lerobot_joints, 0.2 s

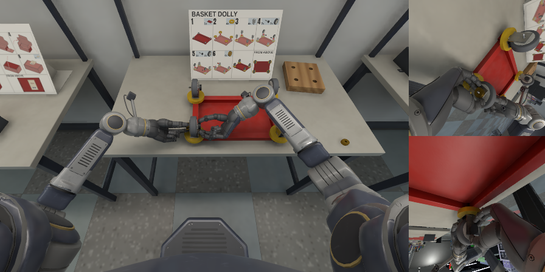R joints 33 47 -64 71 98 -86 127, 475 9 86, -2 100 0, -42 -1 -91, 31, tips 15 25 125, 22 72 125, 7 68 125, -10 40 64, -22 39 57. L joints 68 42 -87 94 88 -61 93, 474 70 87, 4 -100 0, -38 -1 92, 31, tips 15 -24 124, 25 -71 125, 7 -70 125, -10 -40 63, -22 -40 58. Torso joints 551. Base. Head 0 57. Camera 103 0 598, 54 0 -84, 0 -100 0
{"right_j1.pos": 32.5, "right_j2.pos": 47.0, "right_j3.pos": -64.5, "right_j4.pos": 70.7, "right_j5.pos": 97.9, "right_j6.pos": -86.2, "right_j7.pos": 127.4, "right_grip.pos": 32, "right_thumb_x.pos": 14.6, "right_thumb_y.pos": 24.6, "right_thumb_z.pos": 124.5, "right_index_x.pos": 22.2, "right_index_y.pos": 72.3, "right_index_z.pos": 125.1, "right_middle_x.pos": 6.6, "right_middle_y.pos": 68.4, "right_middle_z.pos": 125.3, "right_ring_x.pos": -9.9, "right_ring_y.pos": 40.1, "right_ring_z.pos": 64.4, "right_little_x.pos": -21.8, "right_little_y.pos": 39.4, "right_little_z.pos": 57.2, "left_j1.pos": 67.5, "left_j2.pos": 41.6, "left_j3.pos": -86.6, "left_j4.pos": 93.9, "left_j5.pos": 88.0, "left_j6.pos": -60.6, "left_j7.pos": 92.6, "left_grip.pos": 32, "left_thumb_x.pos": 15.5, "left_thumb_y.pos": -24.5, "left_thumb_z.pos": 124.3, "left_index_x.pos": 24.5, "left_index_y.pos": -71.4, "left_index_z.pos": 125.0, "left_middle_x.pos": 6.7, "left_middle_y.pos": -69.6, "left_middle_z.pos": 124.8, "left_ring_x.pos": -10.1, "left_ring_y.pos": -40.3, "left_ring_z.pos": 63.4, "left_little_x.pos": -21.9, "left_little_y.pos": -39.6, "left_little_z.pos": 57.7, "t1.pos": 550.7, "forward.pos": 0.0, "left.pos": 0.0, "turn_left.pos": 0.0, "pan.pos": 0.1, "tilt.pos": 57.2}

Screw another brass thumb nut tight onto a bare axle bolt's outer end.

{"right_j1.pos": 32.5, "right_j2.pos": 46.9, "right_j3.pos": -64.5, "right_j4.pos": 70.8, "right_j5.pos": 97.9, "right_j6.pos": -86.1, "right_j7.pos": 127.5, "right_grip.pos": 34, "right_thumb_x.pos": 14.9, "right_thumb_y.pos": 24.8, "right_thumb_z.pos": 124.5, "right_index_x.pos": 22.2, "right_index_y.pos": 74.6, "right_index_z.pos": 125.6, "right_middle_x.pos": 7.2, "right_middle_y.pos": 70.0, "right_middle_z.pos": 125.6, "right_ring_x.pos": -9.9, "right_ring_y.pos": 40.2, "right_ring_z.pos": 66.2, "right_little_x.pos": -21.5, "right_little_y.pos": 39.5, "right_little_z.pos": 58.1, "left_j1.pos": 59.8, "left_j2.pos": 47.0, "left_j3.pos": -82.8, "left_j4.pos": 88.2, "left_j5.pos": 94.6, "left_j6.pos": -69.3, "left_j7.pos": 105.6, "left_grip.pos": 32, "left_thumb_x.pos": 15.3, "left_thumb_y.pos": -24.7, "left_thumb_z.pos": 124.3, "left_index_x.pos": 24.0, "left_index_y.pos": -70.3, "left_index_z.pos": 125.5, "left_middle_x.pos": 6.8, "left_middle_y.pos": -69.7, "left_middle_z.pos": 124.8, "left_ring_x.pos": -10.0, "left_ring_y.pos": -39.9, "left_ring_z.pos": 64.6, "left_little_x.pos": -21.2, "left_little_y.pos": -39.0, "left_little_z.pos": 58.8, "t1.pos": 550.6, "forward.pos": -0.1, "left.pos": 0.0, "turn_left.pos": 0.0, "pan.pos": 0.1, "tilt.pos": 57.1}
